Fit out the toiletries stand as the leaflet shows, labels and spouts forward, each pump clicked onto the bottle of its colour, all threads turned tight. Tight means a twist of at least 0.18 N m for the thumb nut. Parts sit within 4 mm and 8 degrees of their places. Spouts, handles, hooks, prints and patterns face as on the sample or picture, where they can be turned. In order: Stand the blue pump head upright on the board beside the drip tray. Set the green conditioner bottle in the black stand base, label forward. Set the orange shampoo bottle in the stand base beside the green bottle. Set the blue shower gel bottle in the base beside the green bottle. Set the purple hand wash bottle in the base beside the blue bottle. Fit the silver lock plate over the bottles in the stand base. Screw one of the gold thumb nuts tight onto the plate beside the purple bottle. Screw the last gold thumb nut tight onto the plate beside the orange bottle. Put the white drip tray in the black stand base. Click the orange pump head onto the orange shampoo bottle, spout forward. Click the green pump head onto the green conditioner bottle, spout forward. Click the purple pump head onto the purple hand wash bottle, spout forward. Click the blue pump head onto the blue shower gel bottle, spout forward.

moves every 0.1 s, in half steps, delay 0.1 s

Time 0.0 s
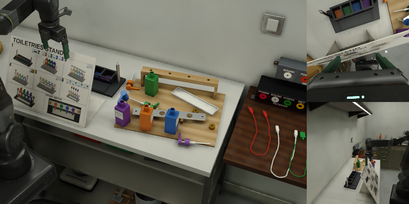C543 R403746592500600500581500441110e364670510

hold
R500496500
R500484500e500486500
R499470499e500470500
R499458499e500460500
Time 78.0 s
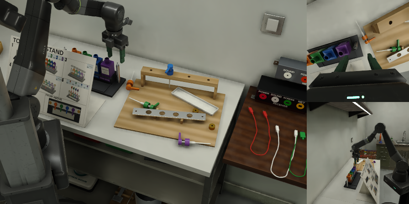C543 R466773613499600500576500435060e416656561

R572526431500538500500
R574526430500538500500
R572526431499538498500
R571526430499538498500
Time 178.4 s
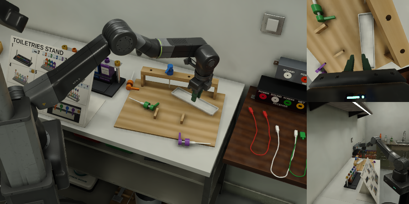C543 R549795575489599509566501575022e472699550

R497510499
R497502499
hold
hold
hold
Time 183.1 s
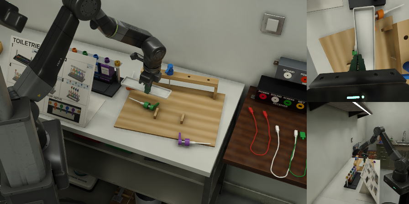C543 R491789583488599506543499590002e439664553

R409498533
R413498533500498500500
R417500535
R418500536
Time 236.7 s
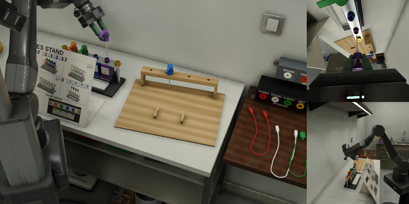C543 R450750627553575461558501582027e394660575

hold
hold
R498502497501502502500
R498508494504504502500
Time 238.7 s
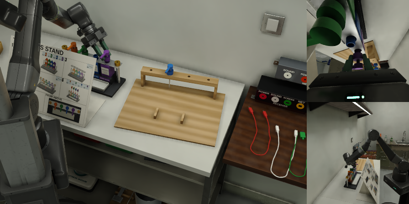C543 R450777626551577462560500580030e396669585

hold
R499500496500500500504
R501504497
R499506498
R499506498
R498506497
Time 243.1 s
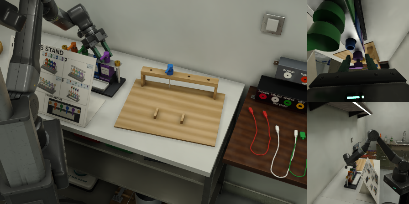C543 R450778626551577462560500580045e396670586

R486476505
R484458509
R487440509499500498500
R503422501
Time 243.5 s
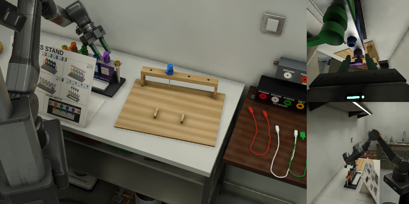C543 R448772628551577462560500580045e394667583

R526420492504504499500
R556450483523522501500
R580488479538542503500
R601506477544550504500
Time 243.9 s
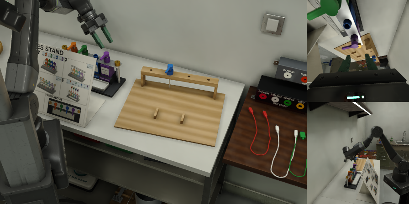C543 R456759626546581465569492572045e400661575

R613510474543552507500
R615510470542554508500
R615510470537556508500
R613510471536558510500
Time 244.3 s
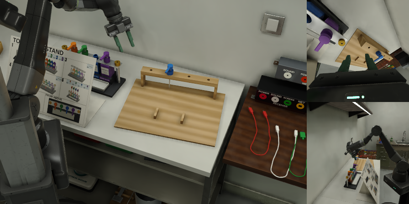C543 R481762621530593477592479534045e417662570

R615510473532558512500
R615508473530558516500
R610508473528560517500
R591508477524558517500
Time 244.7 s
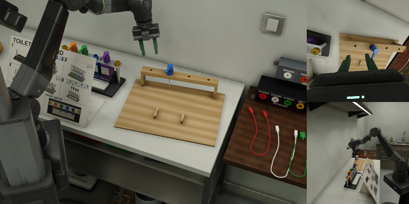C543 R506764615512599491598487486045e435670567

R568510483519548516500
R550520488510528510500
R534530489
R515532494
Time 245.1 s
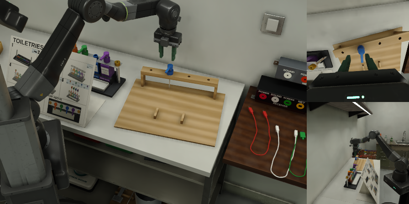C543 R520768612500600500591500458045e446678566

R503524498
R499512498
R499504498
hold
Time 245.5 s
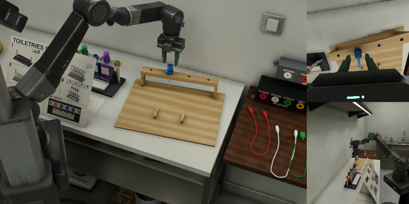C543 R522773611500600500591499458045e447680567

hold
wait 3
R498508497502500499500
R498522497
R498536497
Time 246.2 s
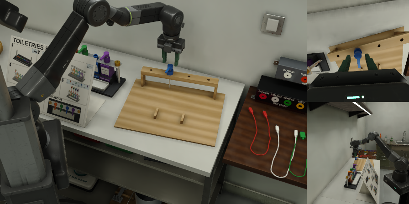C543 R522775611501600500591499458045e448681567

R499544498
R499540498
R499528498502500499497
R498514497502500499496
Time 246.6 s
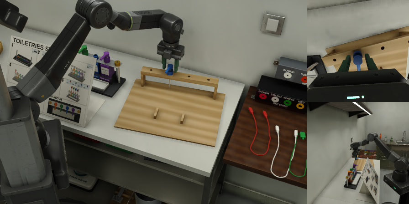C543 R522783611501600500591499458045e450684568

R498506497
hold
R497500499500500500497
hold
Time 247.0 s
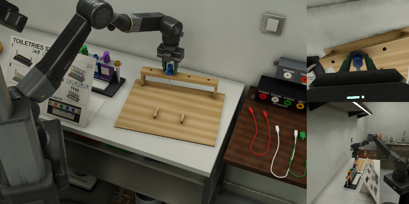C543 R522785611501600501591499458038e450684568

R499498498500500500497
hold
R499498498500500500497
hold
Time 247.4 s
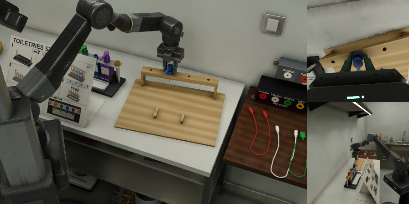C543 R522785611501600501591499458032e450684568

R497498499500500500497
hold
R499498498500500500497
R499492498
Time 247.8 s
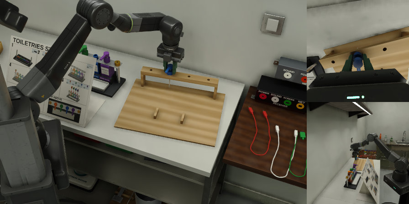C543 R522785611501600501591499458029e450684569

R498482497
R498466497
R499450498
R499438498
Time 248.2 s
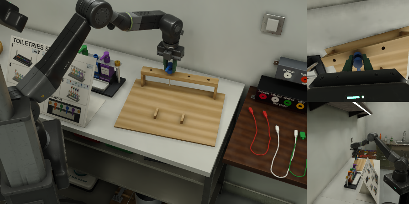C543 R522780611501600500591499458029e448681567

R499432498
R497434499
R496434501
R479442502
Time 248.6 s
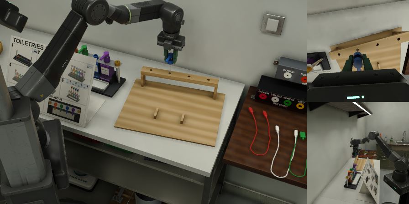C543 R522766611501600501591499458029e445677565

R452454508
R426464516
R411468522
R402470523
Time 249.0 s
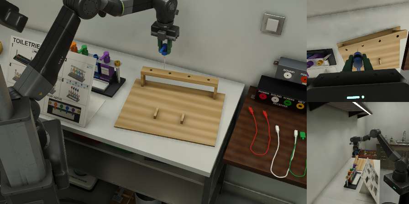C543 R510757614501600501591499458029e435667563

R399470523
R399470523499500503500
R399470523
R400472524
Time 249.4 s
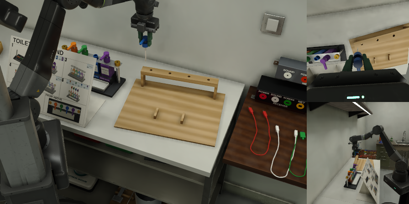C543 R489751619501600500591500458029e422658561

R399470523
R399470523
R399470523
R400470524
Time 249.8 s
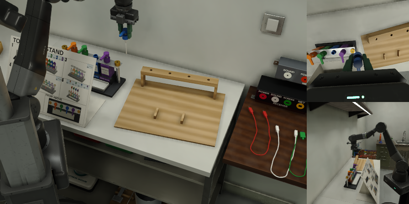C543 R467745625501600500591500458029e409652558

R400470524
R399480523
R403498521
R422520517
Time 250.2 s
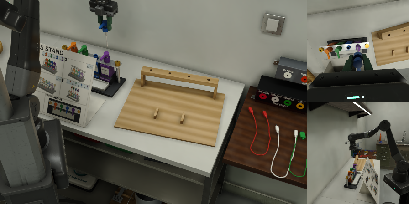C543 R446740630501600500591500458029e399649556

R452542511
R476548504
R492538498
R498522497
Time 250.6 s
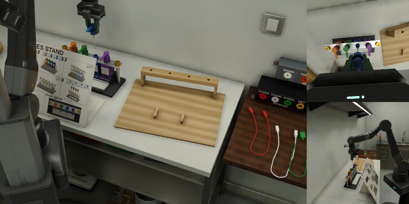C543 R436749633500600500591500458029e398650559

R499510498
hold
hold
hold
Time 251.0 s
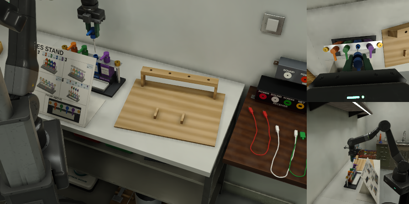C543 R436751633500600500591500458029e398650559

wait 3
R499504496498500501500
R498512494
R498520497497502499500
R498526497
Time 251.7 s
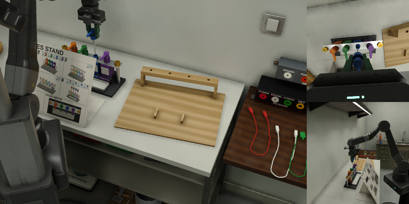C543 R437754633500600499590500457029e398651561

R498534497
R498540497
R498548497
R498556497
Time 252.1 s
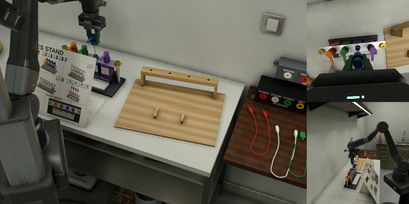C543 R436763633500600498590499457029e399654565

R498556497
R499550498
R498538497
R498524497
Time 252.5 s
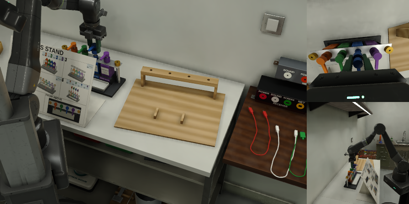C543 R436774632500600498590499457030e401658570

R499514498
R499512498
R499508496500500500496
R498504497500500500508
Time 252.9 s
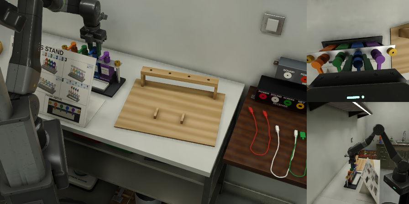C543 R436777632500600498590499457030e401659572

hold
hold
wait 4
R501500497502500499504
R501504497
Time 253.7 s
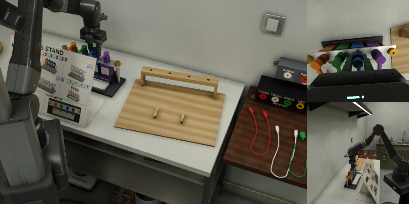C543 R436778633500600499590499457030e401659572

R499506498502500499500
R498506497
R498506497
R499506498
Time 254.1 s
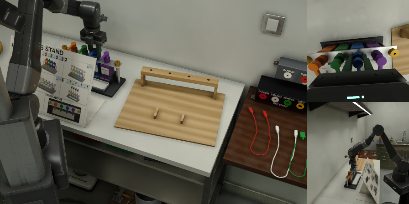C543 R436779633501600499590499457030e402659572

R499508498
R499510498
R499514498
R499518498
R498520497
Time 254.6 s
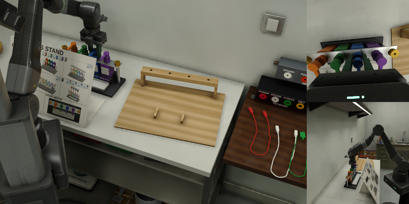C543 R436779633501600500590499457030e402660573

R498524497
R498526497
R498530497
R500500500500500500500
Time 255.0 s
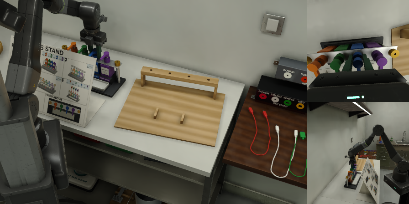C543 R436779633501600500590499457030e402660573

R499500498
hold
hold
hold
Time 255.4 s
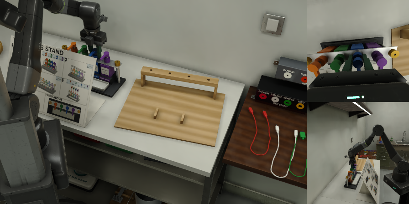C543 R437779633501600500590499457030e402659572

hold
R497496495498500501500
R497494495
R498492497
hold
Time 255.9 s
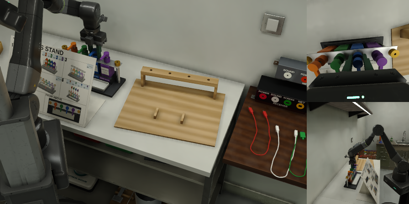C543 R436779633501600500590499457030e401659572

hold
hold
hold
R498498497
hold
hold
hold
R499498498500500500500
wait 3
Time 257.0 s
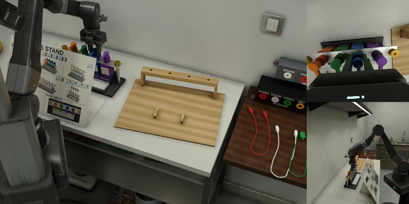C543 R436779633501600500590499457030e401659572

R498498497500500500515
hold
hold
hold
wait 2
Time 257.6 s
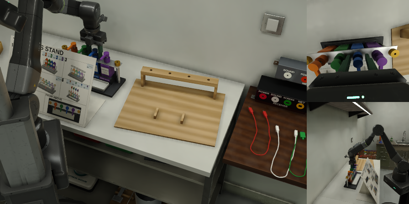C543 R436779633500600499590499457045e401659572

R499496498
R501484497
R499470496
R498454494
R496440491500500500535
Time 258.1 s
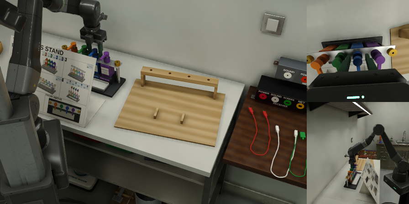C543 R436775632500600499590499457045e401657569

R491430480
R486424466
R482418452
R480414446
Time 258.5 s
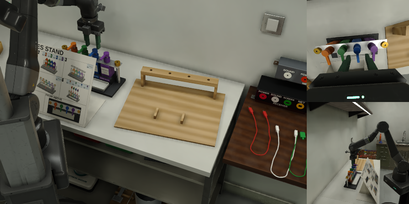C543 R434760627500600500590499457060e397649557

R482422452
R485436460
R490454471
R494470480
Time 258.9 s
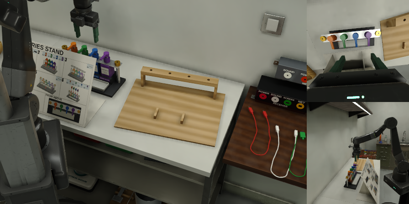C543 R431744618501600500590499457080e393643544

R496484491
R497492495
hold
hold
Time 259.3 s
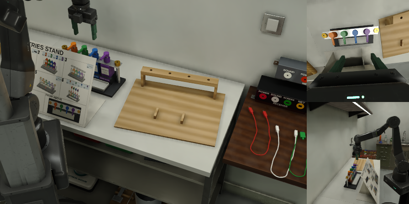C543 R430741616500600499590499457080e392642542

hold
hold
hold
hold
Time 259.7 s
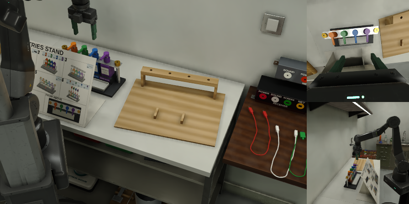C543 R430741616500600499590499457080e392642542

hold
hold
hold
hold
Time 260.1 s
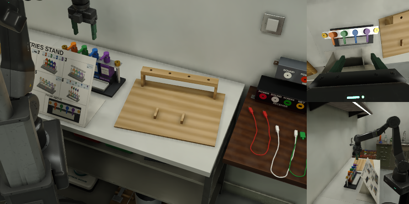C543 R430741616500600499590499457080e392642542

done
